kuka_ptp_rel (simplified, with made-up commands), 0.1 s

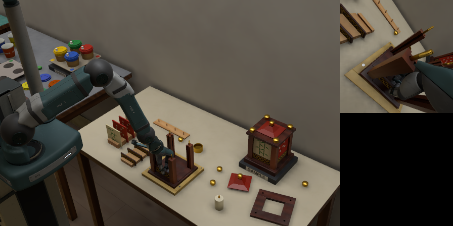R joints -63 60 103 -8 -26, 296 461 57, 17 -26 -95, 10 97 -24, 3, tips 15 37 125, 24 54 126, 7 55 125. Torso joints 753. Base. Camera 1262 -512 1361, -55 59 -59, 76 65 -7

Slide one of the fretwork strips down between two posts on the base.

PTP_REL {A1 -0.01, A2 0.07, A3 -0.03, A4 -0.04, A5 0.01}
GRIP(0.0)
